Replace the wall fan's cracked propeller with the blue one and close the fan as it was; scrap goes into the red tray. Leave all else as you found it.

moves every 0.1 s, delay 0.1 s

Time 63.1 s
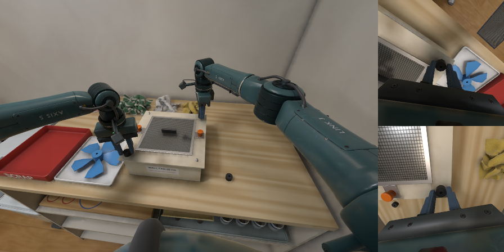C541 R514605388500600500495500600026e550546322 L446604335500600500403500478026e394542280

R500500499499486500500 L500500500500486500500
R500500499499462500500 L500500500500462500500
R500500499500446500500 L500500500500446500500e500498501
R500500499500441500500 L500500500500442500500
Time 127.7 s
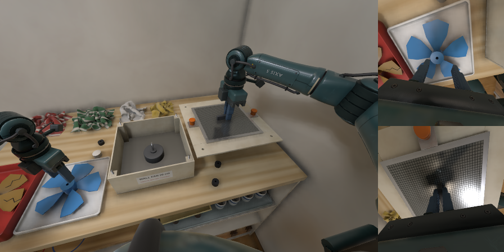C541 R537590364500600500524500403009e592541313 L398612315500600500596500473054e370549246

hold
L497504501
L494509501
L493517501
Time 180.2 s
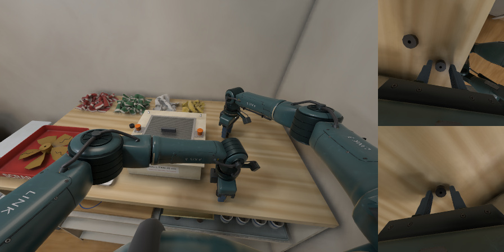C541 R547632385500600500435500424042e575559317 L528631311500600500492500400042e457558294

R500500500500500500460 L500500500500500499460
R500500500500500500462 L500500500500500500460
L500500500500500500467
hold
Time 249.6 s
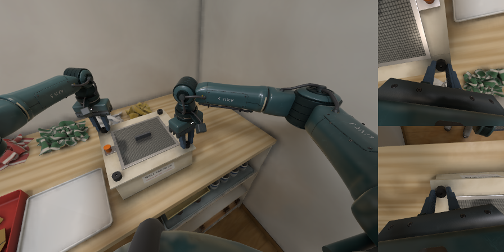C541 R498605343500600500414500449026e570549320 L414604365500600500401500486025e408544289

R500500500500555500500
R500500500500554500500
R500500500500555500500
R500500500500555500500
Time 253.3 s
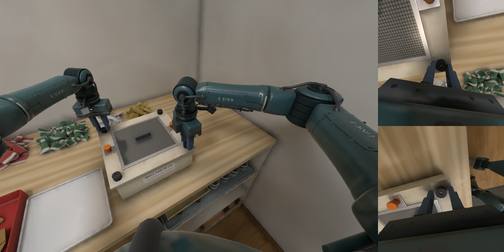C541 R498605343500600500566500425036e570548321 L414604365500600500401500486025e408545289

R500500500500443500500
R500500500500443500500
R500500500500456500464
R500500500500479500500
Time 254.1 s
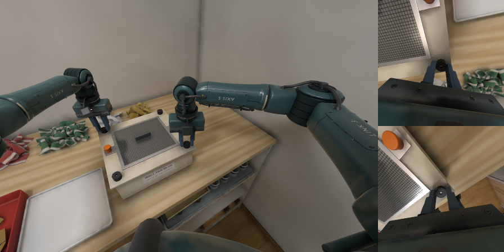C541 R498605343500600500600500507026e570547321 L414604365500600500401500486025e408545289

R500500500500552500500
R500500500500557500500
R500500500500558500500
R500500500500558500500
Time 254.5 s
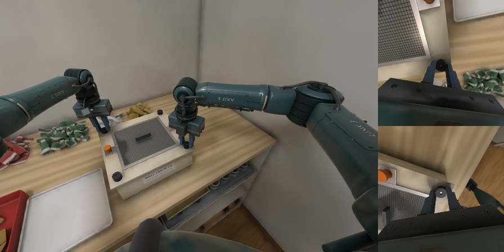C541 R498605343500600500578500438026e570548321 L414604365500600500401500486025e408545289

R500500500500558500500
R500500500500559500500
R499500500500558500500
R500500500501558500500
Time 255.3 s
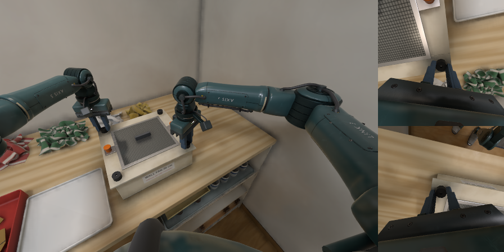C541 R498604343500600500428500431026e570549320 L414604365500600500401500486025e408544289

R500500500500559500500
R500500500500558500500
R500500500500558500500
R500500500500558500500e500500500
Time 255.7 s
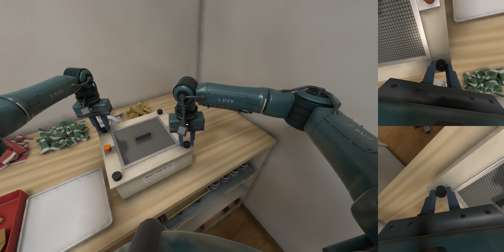C541 R498605343500600500400500510026e570551320 L414604365500600500401500486025e408544289

R500500499500558500500
R500500500500559500500
R500500500500558500500
R500500500500558501500
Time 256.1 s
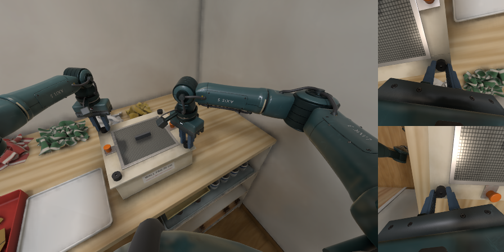C541 R498604343501600500442500582027e570551320 L414604365500600500401500486025e408544289

R500500500500545501500
R500500500500522500500
R500500500500508500500
hold
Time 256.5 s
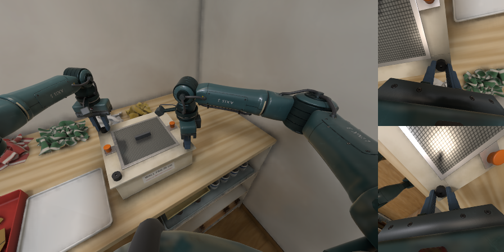C541 R498604343500600500489500599026e570552320 L414604365500600500401500486025e408544289

hold
R500500500500501500516 L500500499500499500517
hold
hold
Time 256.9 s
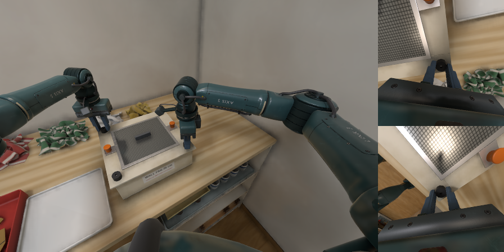C541 R498604343500600500490500600030e570552320 L414604364500600500401500486032e408544289

hold
hold
hold
R500497500500498500500 L500497500
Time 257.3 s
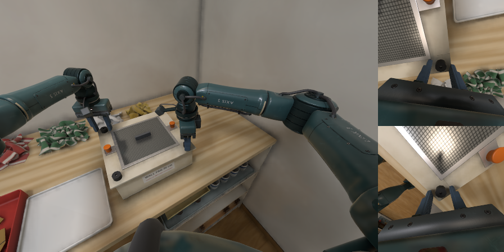C541 R498604343500600500491500600042e570553320 L414604364500600500401500485042e408544289

R500492500500495500500 L500493500500499500500
R500484499500491500500 L500485499500497500500
R501476496500486500500 L501476497500496500500
R502470490500481500500 L502471491500495500500
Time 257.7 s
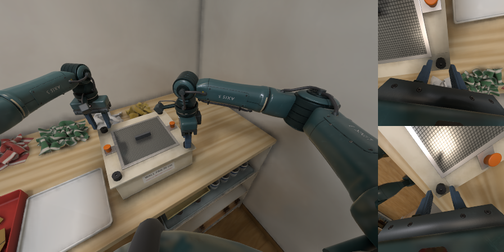C541 R498598342500600500477500597042e570549320 L414597364500600500402500482042e406541288

R504468483500479500500 L504469483500494500500
R505468477500480500500 L505470477500494500500
R505470474500481500500 L506472474500494500500
R505476477500484500500e507484499 L506477476499495500500
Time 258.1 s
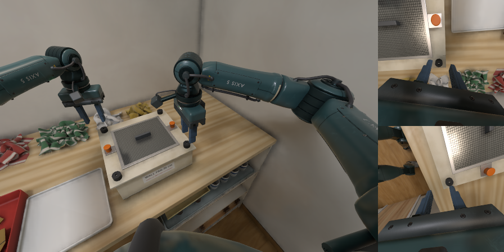C541 R500584333500600500449500586042e573543320 L416584355500600501404500473042e396535282

R504484484500489499500 L504484483499497499500
R502491491499493499500e502484499 L502491491
R500496496499497500500
hold
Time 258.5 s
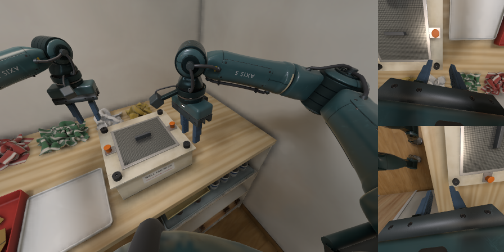C541 R501579328500600500439500579042e575537320 L417579350500600500404500470042e393533279

hold
hold
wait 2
R499501501
hold
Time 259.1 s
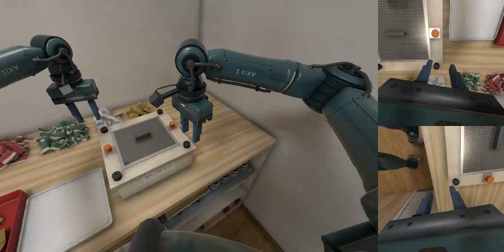C541 R501579328500600500439500579042e575537320 L417579350500600500404500470042e393533279

hold
hold
hold
hold
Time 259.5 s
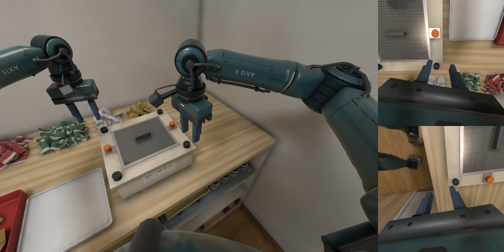C541 R501579328500600500439500579042e575537320 L417579350500600500404500470042e393533279

hold
hold
hold
hold
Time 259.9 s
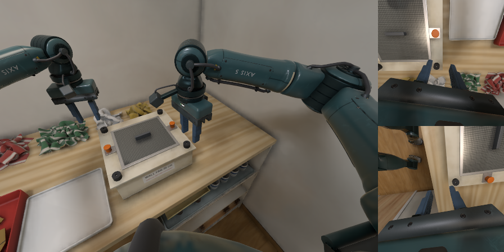C541 R501579328500600500439500579042e575537320 L417580350500600500404500470042e393533279

done
